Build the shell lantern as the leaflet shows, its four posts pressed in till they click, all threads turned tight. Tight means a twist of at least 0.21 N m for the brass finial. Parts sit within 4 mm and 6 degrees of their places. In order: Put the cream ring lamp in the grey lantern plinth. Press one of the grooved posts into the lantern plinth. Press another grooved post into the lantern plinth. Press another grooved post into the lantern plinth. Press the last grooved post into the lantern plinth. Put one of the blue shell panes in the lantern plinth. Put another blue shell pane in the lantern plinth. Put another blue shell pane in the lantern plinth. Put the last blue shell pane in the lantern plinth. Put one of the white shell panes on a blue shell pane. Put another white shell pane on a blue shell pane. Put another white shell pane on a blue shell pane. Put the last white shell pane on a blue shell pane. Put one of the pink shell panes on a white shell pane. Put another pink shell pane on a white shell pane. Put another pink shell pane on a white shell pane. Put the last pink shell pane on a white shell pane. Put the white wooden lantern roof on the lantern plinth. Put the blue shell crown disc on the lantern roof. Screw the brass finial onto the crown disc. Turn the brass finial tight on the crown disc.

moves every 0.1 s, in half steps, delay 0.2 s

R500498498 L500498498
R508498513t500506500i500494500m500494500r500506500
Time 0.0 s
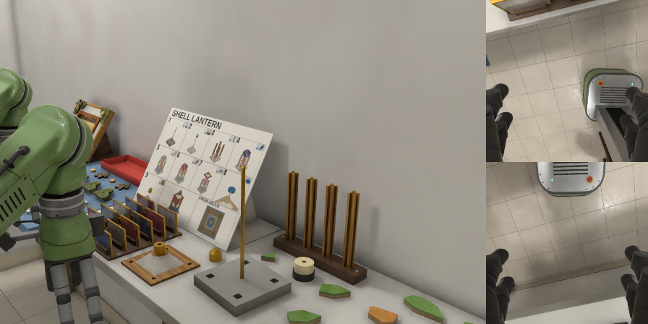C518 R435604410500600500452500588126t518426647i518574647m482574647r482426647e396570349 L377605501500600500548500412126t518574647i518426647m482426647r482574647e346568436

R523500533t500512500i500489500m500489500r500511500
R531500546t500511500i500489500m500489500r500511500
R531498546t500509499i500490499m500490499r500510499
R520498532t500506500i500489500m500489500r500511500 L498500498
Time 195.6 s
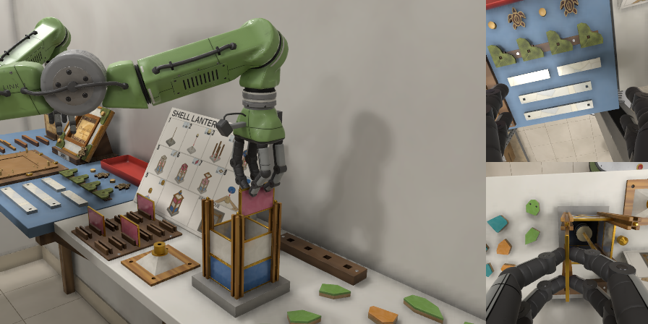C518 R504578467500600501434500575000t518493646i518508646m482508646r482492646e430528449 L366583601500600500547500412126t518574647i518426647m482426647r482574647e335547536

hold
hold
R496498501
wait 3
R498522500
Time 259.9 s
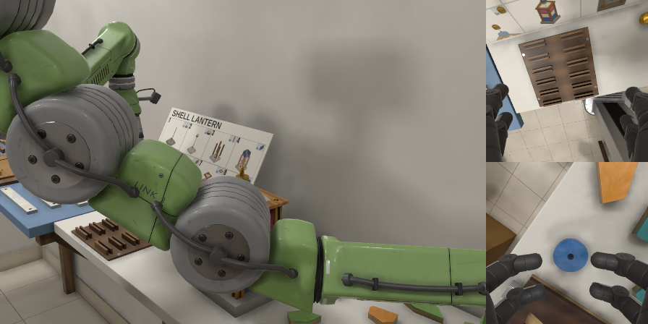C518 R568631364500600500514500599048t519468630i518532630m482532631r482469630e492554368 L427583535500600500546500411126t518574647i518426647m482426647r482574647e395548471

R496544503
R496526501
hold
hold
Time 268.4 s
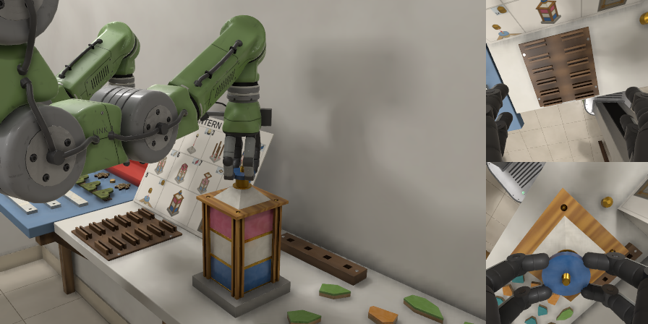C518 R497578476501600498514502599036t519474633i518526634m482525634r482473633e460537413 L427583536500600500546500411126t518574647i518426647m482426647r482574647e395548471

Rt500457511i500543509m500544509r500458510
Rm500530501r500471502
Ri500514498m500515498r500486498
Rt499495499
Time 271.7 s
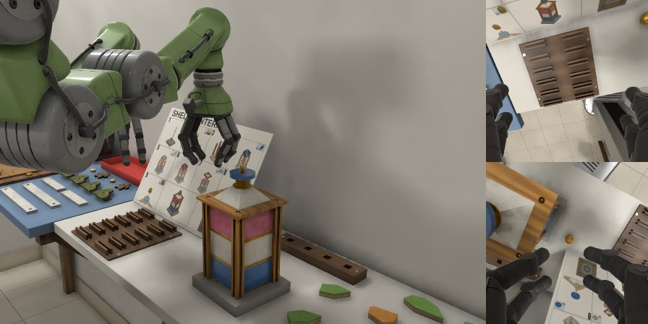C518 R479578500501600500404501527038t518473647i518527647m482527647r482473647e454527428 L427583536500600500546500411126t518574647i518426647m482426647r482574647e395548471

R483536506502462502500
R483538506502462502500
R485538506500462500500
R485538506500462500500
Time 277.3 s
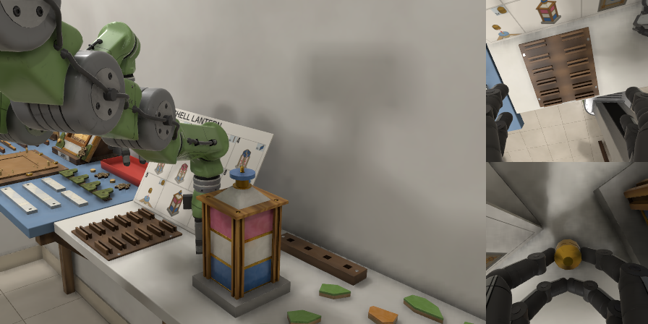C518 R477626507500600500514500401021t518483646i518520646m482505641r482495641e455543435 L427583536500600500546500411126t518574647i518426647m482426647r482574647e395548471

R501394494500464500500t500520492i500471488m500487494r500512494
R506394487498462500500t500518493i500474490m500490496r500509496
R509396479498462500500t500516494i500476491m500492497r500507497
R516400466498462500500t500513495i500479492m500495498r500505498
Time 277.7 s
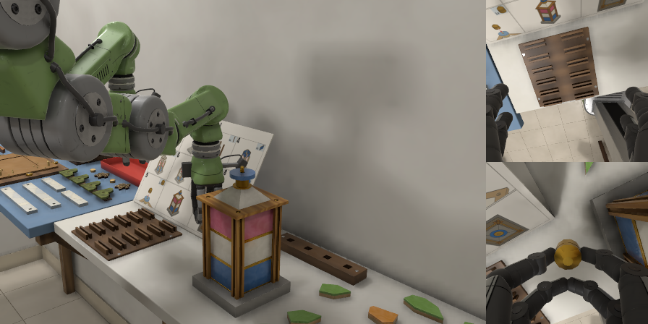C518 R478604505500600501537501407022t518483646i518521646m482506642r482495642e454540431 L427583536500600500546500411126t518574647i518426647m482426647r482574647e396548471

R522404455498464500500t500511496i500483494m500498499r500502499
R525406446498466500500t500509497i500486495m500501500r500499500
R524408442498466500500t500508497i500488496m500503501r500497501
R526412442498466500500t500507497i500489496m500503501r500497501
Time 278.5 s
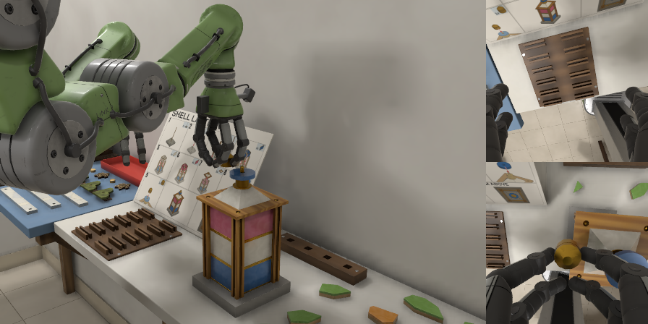C518 R487569487500600501575501434023t518481647i518521647m482510643r482491643e456525417 L427583536500600500546500411126t518574647i518426647m482426647r482574647e396548471

R532486435498474500500i500485495m500497499r500503499e505494465
R524500450498482500500m500499500r500501500e505506475
R514512468498488498500e502514488
R506514485e501514496 Le500498502
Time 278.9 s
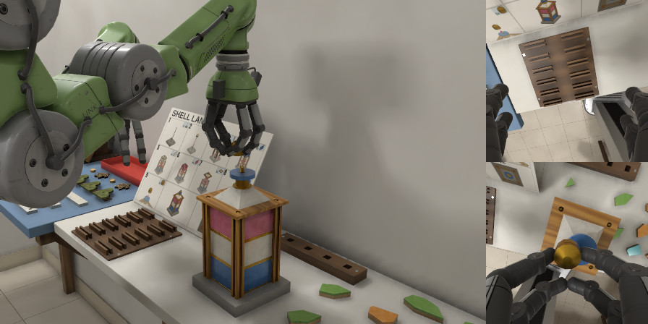C518 R493564475499600501587501451023t518482647i518521646m482507642r482493642e457523409 L427583536500600500546500411126t518574647i518426647m482426647r482574647e396548471

R501508494t500510497i500486496m500501500r500500501e502508502
Rt500509497i500487496
Rr500499500
Rt500508497i500488496m500502501r500498500
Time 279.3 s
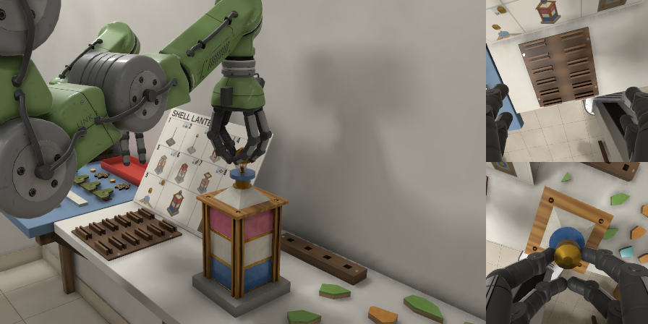C518 R495566472500600500589500454023t518482647i518521647m482508643r482492643e457525408 L427583536500600500546500411126t518574647i518426647m482426647r482574647e396548471

Rt500507498i500490497m500503501r500497501
Rr500497501
R497504496i500489496m500501500r500499500
R498510498t500508497
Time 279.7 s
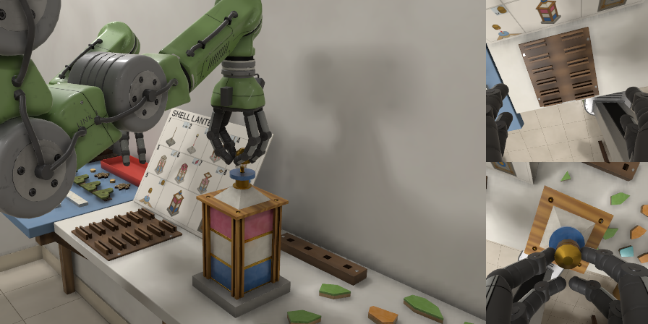C518 R495566472500600500589500454024t518482647i518521647m482510643r482490644e457525408 L427583536500600500546500411126t518574647i518426647m482426647r482574647e395548471

R498512498m500499500
R498510498t500509497i500488497m500498500r500502500
R497510496t500510496i500485495m500496499r500503499
R499510496r500504499
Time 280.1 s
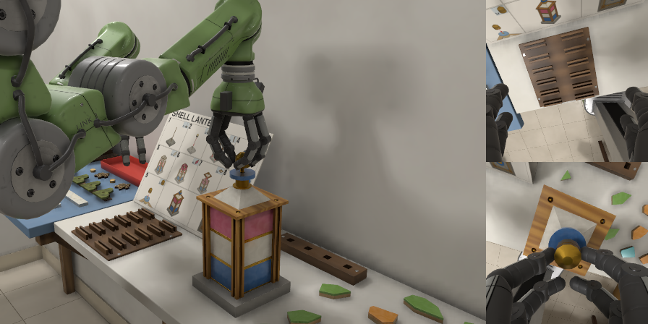C518 R495568472500600500589500454023t518482647i518521647m482510643r482490643e457527408 L427583536500600500546500411126t518574647i518426647m482426647r482574647e396548471

R499506496i500486495m500499499r500501499
Rt500508497i500488496m500501500r500499500
R499500496500500500500m500502501r500498501
Rt500509497i500487496m500501500r500499500
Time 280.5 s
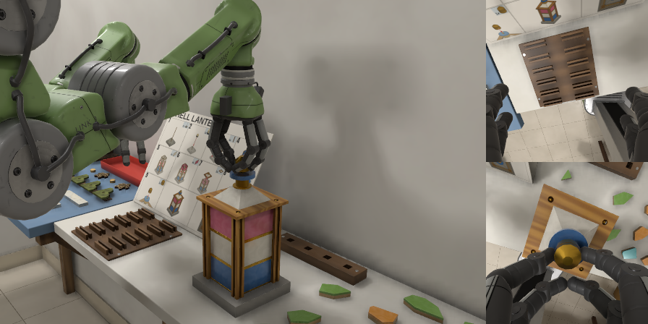C518 R494570472500600500589500454023t518482647i518521647m482508643r482492643e457528408 L427583536500600500546500411126t518574647i518426647m482426647r482574647e396548471

R499498496500504500500t500510496i500485495m500498499r500502499
R496498499500522500500
R494500501500544500500
R490498503500572500500t500511496i500485495m500498499r500502499
R489498508500594500500t500512496i500483494m500497499r500503499
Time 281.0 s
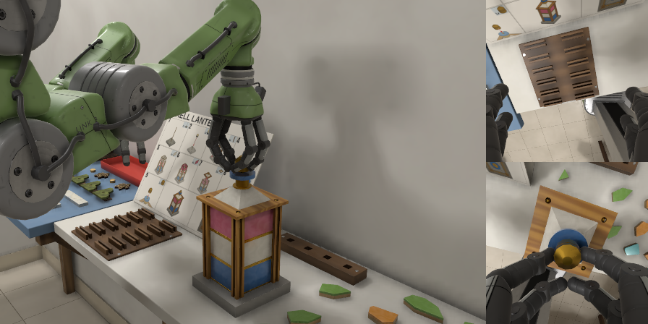C518 R494570473500600500581500441023t518482646i518520647m482507642r482493642e457529408 L427583536500600500546500411126t518574647i518426647m482426647r482574647e396548471

R491500511500604500500t500513496i500483494m500496499r500504499e502502512
R494500513500606500500e501490510
R496498513500604500500t500512496m500498499r500503499e501492510
R500500512500606500500t500510496i500486495m500500499r500500499e504496512
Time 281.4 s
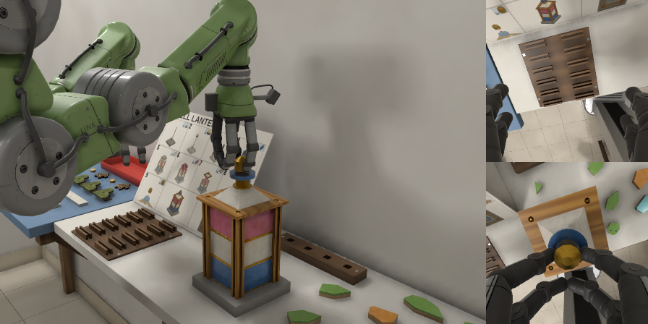C518 R492570476500600500512500401023t518482647i518520647m482507642r482493642e457530411 L427583536500600500546500411126t518574647i518426647m482426647r482574647e395548471

R504500512500606500500t500508497i500489497m500503501r500497501e506496513
R506498511500606500500t501507498i500491498m500504502r500496502e508498515
R507500509500606500500t501509497i500489496m500502501r500498501e508498513
R511500507500606500500i500487496m500499500r500501500e510500513
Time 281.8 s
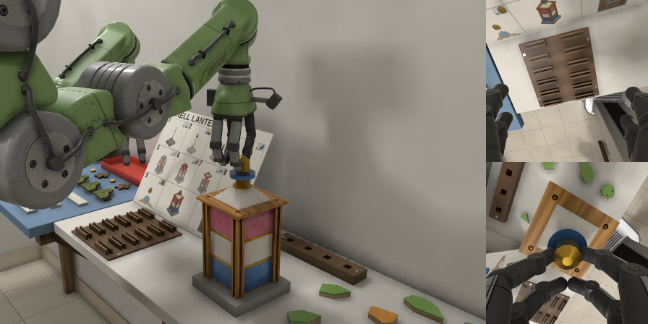C518 R493570479500600500448500415023t518482647i518521647m482509643r482491643e458529413 L427583536500600500546500411126t518574647i518426647m482426647r482574647e395548471

R513500504500606500500i500488496e510504513 Le500498502
R514500502500606498500t500509497e510504511 Le500496502
R516500500500606500500m500500499r500499500e509504509 Le500494502
R516498496502606500500t500508497i500489497m500501500e510500503
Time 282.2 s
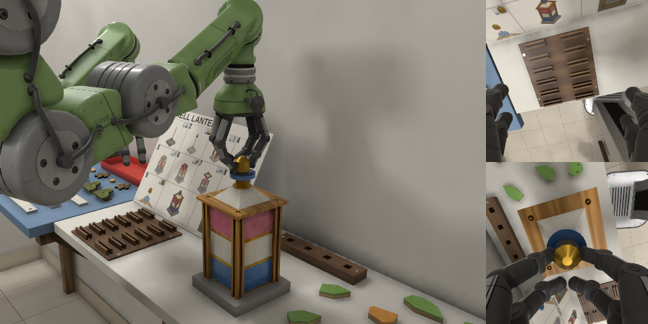C518 R496570481500600500401500484023t519482647i518520647m482508643r482492643e460529416 L427583536500600500546500411126t518574647i518426647m482426647r482574647e395547471

R515498492502606500500i500490497m500502501e508498499
R515500490500606500500i500489497m500501501e508502499 Le500498502
R513500488500606500500t500509497i500487496m500499500r500501500e508502497
R510498485500606500500t500510497m500498499r500502499e503500495
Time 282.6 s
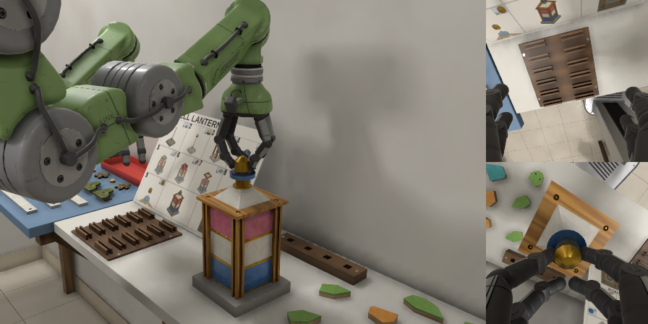C518 R500570480500600500418500558023t518482647i518521647m482510644r482491643e462529416 L427583536500600500546500411126t518574647i518426647m482426647r482574647e395547471

R508500483500604500500e503500492
R506500481500604500500t500509497e501504492
R501498480500606500500i500488496m500501500r500499500e498500488 Le502506502
R499500480500606500500t500508498i500489497m500502501r500498501e496498488
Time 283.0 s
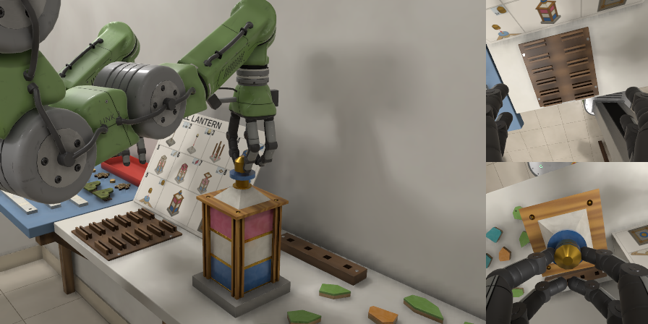C518 R501570477500600500481500598023t518482647i518521647m482508643r482492643e462529414 L427583536500600500546500411126t518574647i518426647m482426647r482574647e395547471

R495500480500606500500e494498489
R493500481500606500500e492500487
R490500483500606500500t500507498i500490497m500502501r500498501e492502489
R488500485500606500500t500505498i499492498m500504501r500496501e493508491
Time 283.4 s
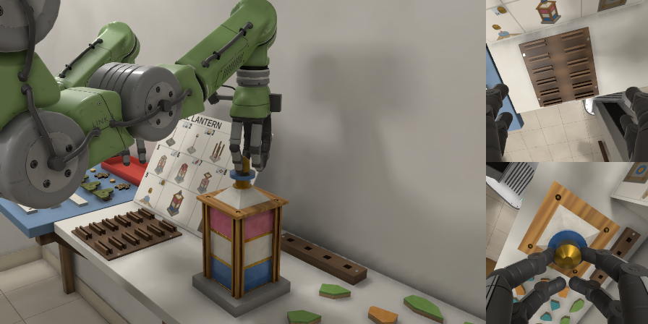C518 R501570474500600500546500589023t518482647i518521647m482510644r482491643e461529411 L427583536500600500546500411126t518574647i518426647m482426647r482574647e395547471

R486500488500606500500t500504498i499494498m500505501r500495501e493514495
R485500490500602500500i499495498r500495501
R487500494500584500500t501506498i499492498m500501500r500499500
R489498495500562500500t501510497i499487496m500494498r500506498
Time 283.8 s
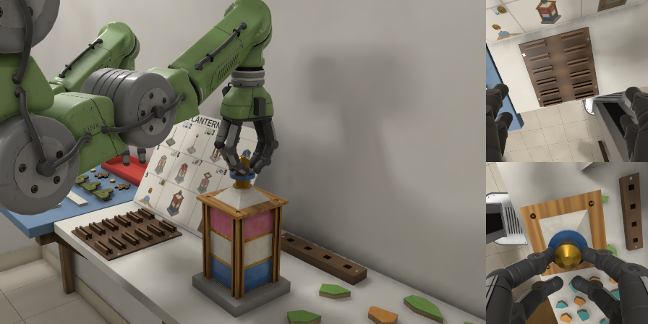C518 R498570472500600500595500532024t518481647i518521647m482514645r482486645e459532409 L427583536500600500546500411126t518574647i518426647m482426647r482574647e395548471

R494498497498534500500t501515494i499479492m500486494r500515494
Rt500519492i499474489m500482492r500518492
Rt500517493i499476490m500489495r500511495
Rt500514494i499480492m500495498r500505498
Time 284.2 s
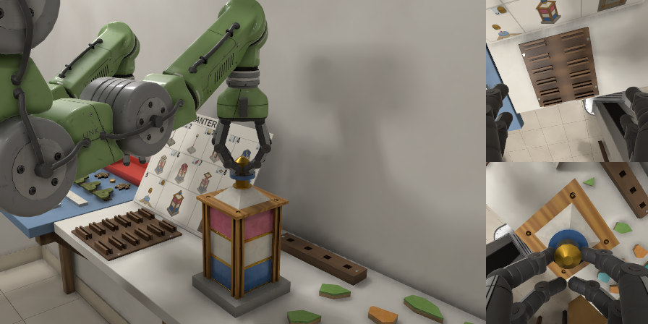C518 R497570472500600499600500503022t519482646i518520647m482506642r482494641e459533410 L427583536500600500546500411126t518574647i518426647m482426647r482574647e395547471

Rt500510496i499486495m500498499r500502499
Rt500503499i500495499m500499500r500501500
R499500496t500499500i500501500m500500499r500500499
Rt500499500i500501500m500501500r500499500
Rt500499500i500502500m500501500r500499500
Rt500498500i500502500m500502500r500498500
Rt500495499i500505499m500508501r500492501
Rt500493500i500506500m500514503r500486503
Rt500495500i500503500m500515504r500485504
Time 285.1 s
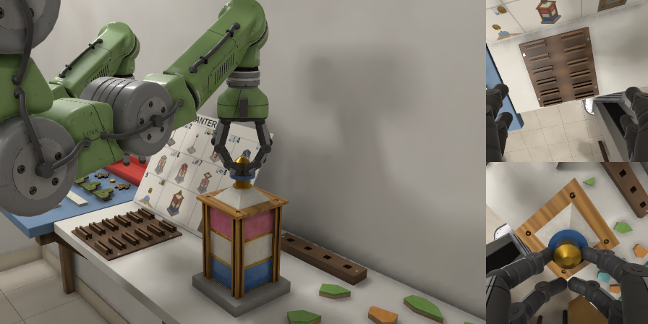C518 R497570471500600499600500504030t519478647i518524647m482510642r482490642e459534410 L427583536500600500546500411126t518574647i518426647m482426647r482574647e395547471

Rm500511503r500489503
R500498498502496500500m500507502r500493502
R502498498502478500500
R506498497500456500500
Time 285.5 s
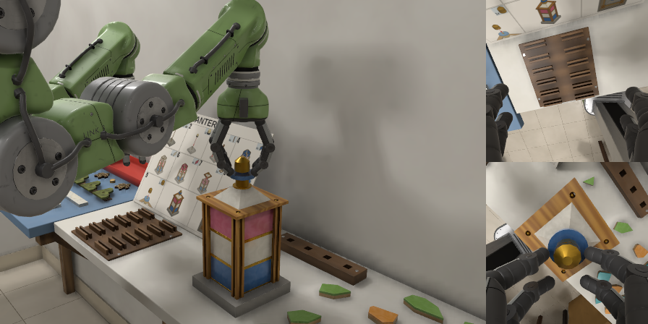C518 R497570472500600500600500507038t519473647i518527647m482525646r482475646e459534410 L427583536500600500546500411126t518574647i518426647m482426647r482574647e395547471

R512498498500426500500
R514498502500404500500r500499500
R515498506500394500500
R511498509500394500500e505472505
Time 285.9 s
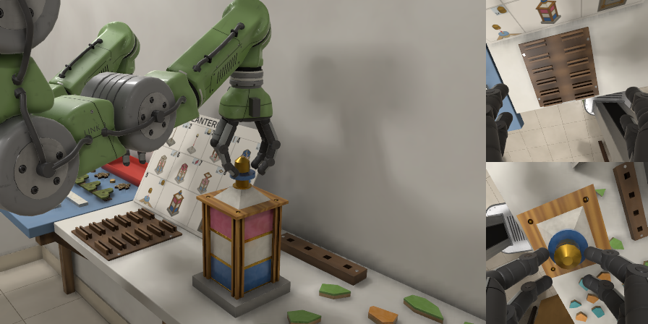C518 R499570472500600500586500551038t519473647i518527647m482526647r482474646e460531410 L427583536500600500546500411126t518574647i518426647m482426647r482574647e395547471

R510498511502394500500
R506500511502392500500
R502500512500392500500
R500498514500394500500
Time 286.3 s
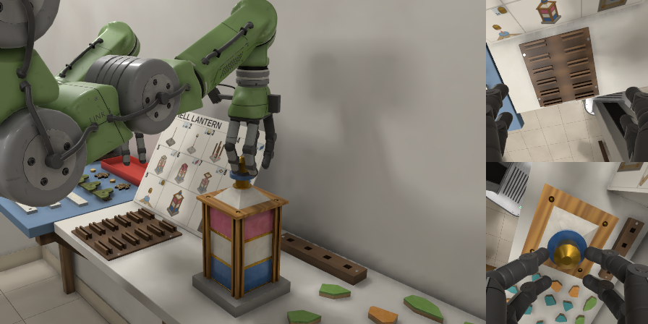C518 R501570475500600500524500597038t519473647i518527647m482526647r482473647e461526411 L427583536500600500546500411126t518574647i518426647m482426647r482574647e395547471

R496498515502394500500e504494512
R494498513502394500500e502504512
R489498512500392500500e499502510
R487498510500392500500e497500508
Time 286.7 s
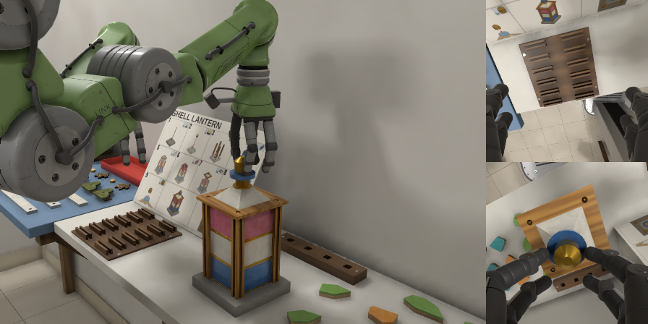C518 R501570479500600500441500581038t519473647i518527647m482526647r482473647e461524414 L427583536500600500546500411126t518574647i518426647m482426647r482574647e395547471

R485498506502392500500e497500506
R484498504502394500500e494500503
R482498500500394500500e494502501
R481498496500392500500e492500499
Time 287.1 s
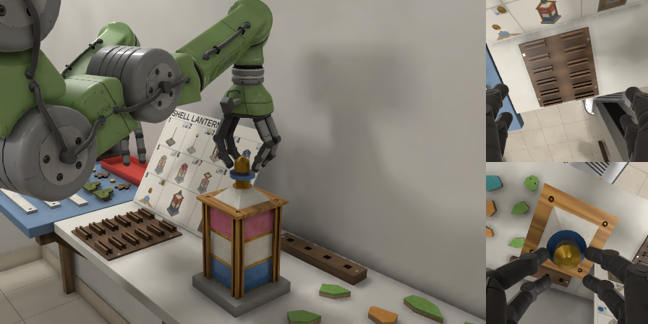C518 R498570481500600500403500525038t519473647i518527647m482526647r482473647e460524415 L427583536500600500546500411126t518574647i518426647m482426647r482574647e395547471

R481498494500392500500e491502495
R483498492500392500500e491504493
R484500488500392500500e493508493
R488498485500392500500e492506489
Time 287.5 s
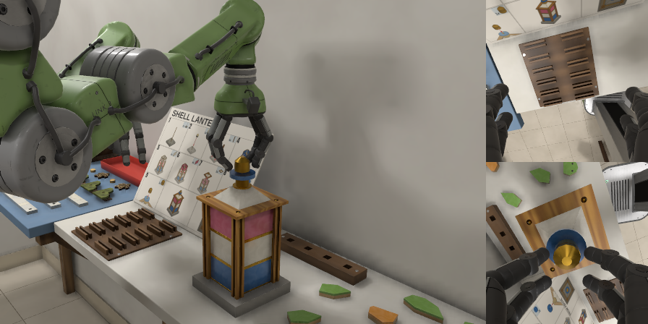C518 R495570480500600500414500449038t519473647i518527647m482526647r482473647e458524414 L427583536500600500546500411126t518574647i518426647m482426647r482574647e395547471

R490500483500392500500e494506489
R491498481500392500500e494504489
R493500479500392500500e496504488
R497498480500394500500e498506488
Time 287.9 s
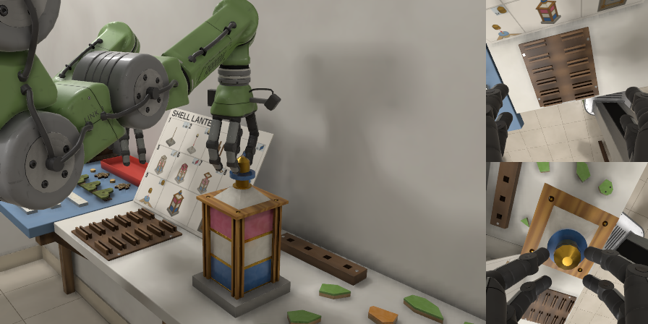C518 R492570478500600500476500403038t519473647i518527647m482526647r482473647e457526411 L427583536500600500546500411126t518574647i518426647m482426647r482574647e395547471

R501500480500394500500e501508492
R506498481500396500500e503510494 Le500498502
R506500485500412500500e503502495
R505498489500436500500e504498497
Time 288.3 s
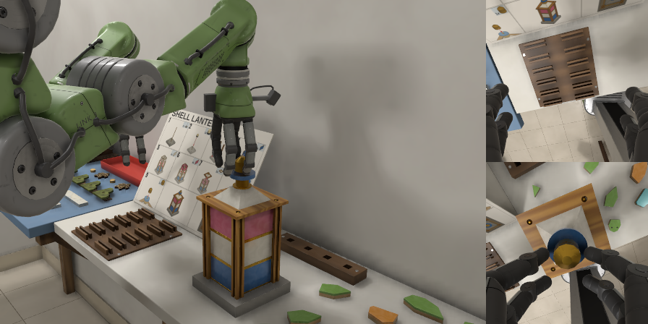C518 R493570474500600500550500413038t519473647i518527647m482526647r482473647e456527409 L427583536500600500546500411126t518574647i518426647m482426647r482574647e395547471

R503498492500466500500e502500500
Re502502502
hold
hold
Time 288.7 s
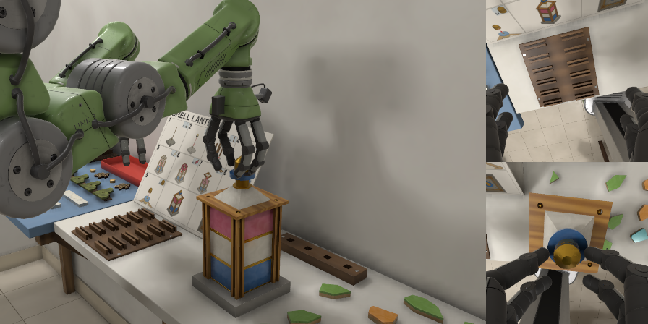C518 R494570473500600500573500432038t519473647i518527647m482526647r482473647e456527408 L427583536500600500546500411126t518574647i518426647m482426647r482574647e395547471

R500498498t500505500i500494500m500495500r500505500
R500496500i500490500r500510500
R500496498t500505500i500495500m500495500r500505500
R500496498500504500500t500505500i500495500m500495500r500505500
R496498501500522500500t500505500i500500499m500495500r500503500
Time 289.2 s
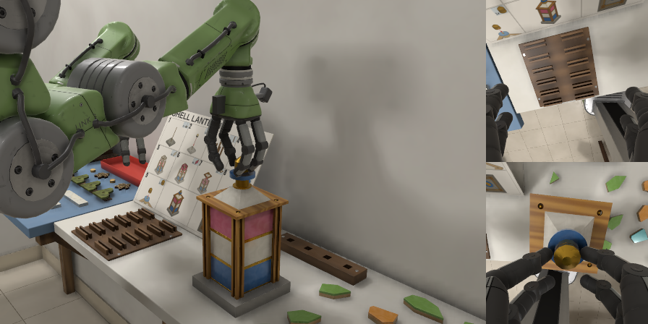C518 R494570473500600500573500432028t519478647i518521647m482522647r482480647e457527408 L427583536500600500546500411126t518574647i518426647m482426647r482574647e395547471

R494498503500544500500t500510496i500483494m500485494r500516494
R493498507500572500500t500523489i500465482m500468483r500533483
R493498509500594500500t500529484i500456473m500463476r500538475
R493496511502604500500t500525487i500461478m500478487r500522486e502504512
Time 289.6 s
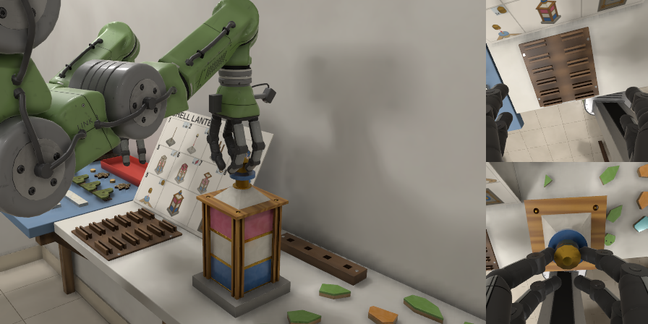C518 R493570474500600499549500413022t518481646i518520646m482506641r482495641e457529410 L427583536500600500546500411126t518574647i518426647m482426647r482574647e395547471

R496496513502606500500t500524489i500464481m500480490r500520489e504494512
R500496514500608498500t500522491i500466484m500483492r500517492e504490514
R502496514500608498500t500521491i500468485m500484492r500516492e506494515
R506496511500606500500t500519492i500470487m500487493r500514493e508496515
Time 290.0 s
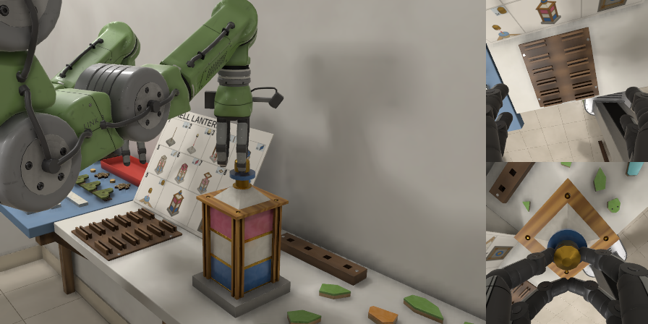C518 R493570478500600500474500403021t518482646i518519646m482506642r482495641e457529412 L427583536500600500546500411126t518574647i518426647m482426647r482574647e395547471

R507496509502606500500t500517493i500473489m500490495r500511495e510500515
R511496509500608500500t500515494i500476490m500492496r500508496e510502513 Le500498502
R513496506500608498500t500513495i500478492m500494498r500507497e510500513
R512496502500606498500t500512496i500480493m500495499r500505498
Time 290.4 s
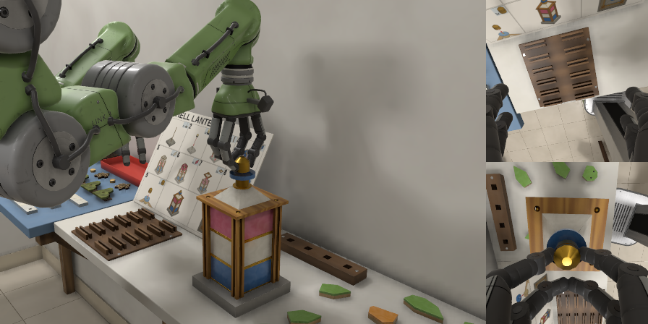C518 R495570480499600500409499458022t518481646i518519647m482506642r482495642e459529415 L427583536500600500546500411126t518574647i518426647m482426647r482574647e395547471

R514496500502606500500m500496498r500504498e511500505
R516498498502608500500t500511496i500483494m500497499r500503499e510494501
R515498494500608500500t500510497i500485495m500499500r500501500e508500503
R515498490500608500500t500508497i500487496m500501500r500499500e508502499
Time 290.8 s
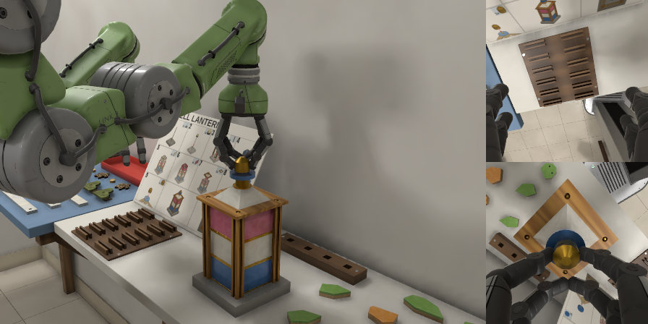C518 R498570481500600500406500533023t519480647i518519647m482507643r482494643e461529416 L427583536500600500546500411126t518574647i518426647m482426647r482574647e395547471

R513498488500608500500i500489496m500502500r500498500e505500495
R510498485500608500500t500507498i500490497m500503501r500497501e503496494
R508498483500608500500m500502501r500498501e503500494
R506498481500606500500t500511496i500486495m500497499r500503499e501502492
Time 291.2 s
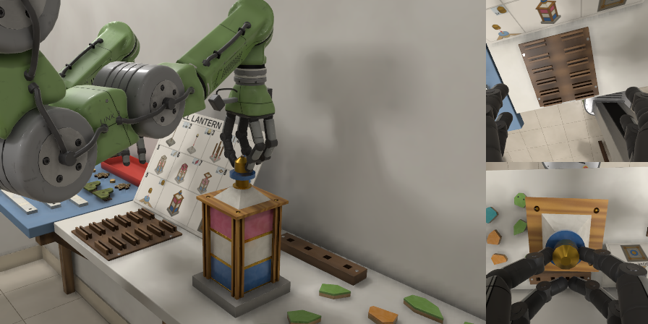C518 R501570479500600500448500585023t519480647i518519647m482509643r482492643e462529415 L427583536500600500546500411126t518574647i518426647m482426647r482574647e395547471

R501498480500606500500t500512496e499500490 Le502506502
R497498480500608500500t500511496e496496488
R495498480500608500500m500499500r500501500e494498489
R492498483500608500500t500510497i500488496e494500489
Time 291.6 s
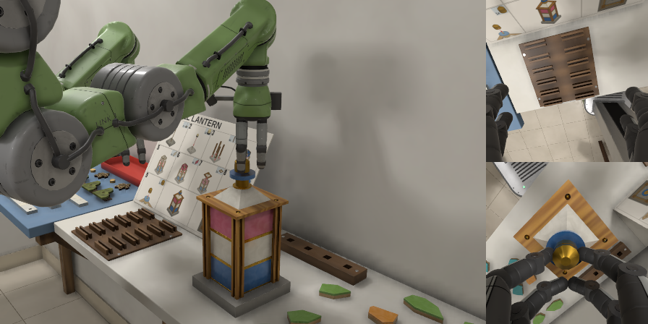C518 R501570475500600500523500597023t519480647i518519647m482508643r482494643e461529413 L427583536500600500546500411126t518574647i518426647m482426647r482574647e395548471

R488498484500608500500t500509497m500501500e495504491
R486498486500606500500r500499500
R485498490500602500500t500508497i500489496m500501500
R487498492500586500500m500501501r500498501
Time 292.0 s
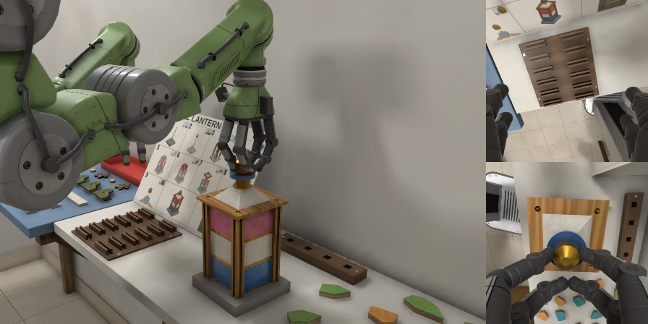C518 R499570472500600500589500545023t518480647i518519647m482509643r482493643e460531410 L427583536500600500546500411126t518574647i518426647m482426647r482574647e395547471

R489498495500562500500r500499500
R494498497500534500500t500509497i500487496m500499500r500501500
Rm500498499r500502499
hold
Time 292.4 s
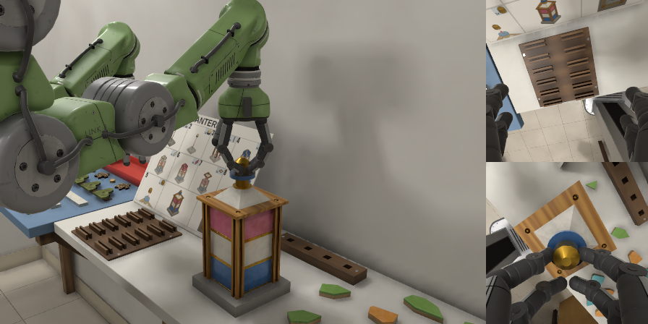C518 R497570472500600499600500509023t518480647i518519647m482510644r482492643e459534410 L427583536500600500546500411126t518574647i518426647m482426647r482574647e395547471

hold
Rt500505499i500493498
Rt500501500i500500501m500501500r500499500
Rt500499500i500501500
Rt500498499i500502499m500502500r500498500
Rt500498499i500502499m500503500r500497500
Rt500497500i500502500m500504501r500496501
Rt500493500i500506500m500513502r500486502
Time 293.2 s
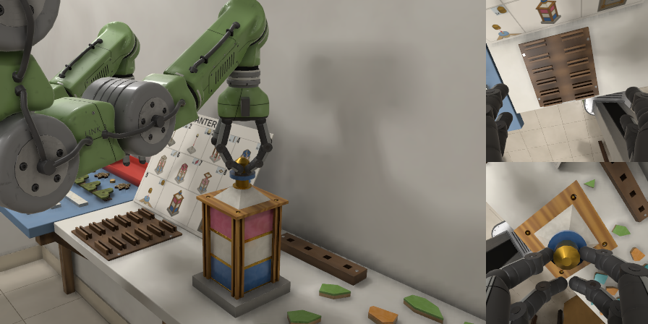C518 R497570472500600499600500508029t518477646i518522647m482511643r482491643e459534410 L427583536500600500546500411126t518574647i518426647m482426647r482574647e395547471

Rt500496501i500505500m500513503r500485503
Rt500498500m500511502r500487502
Rm500507502r500492502
R501498496500488500500m500504501r500496501
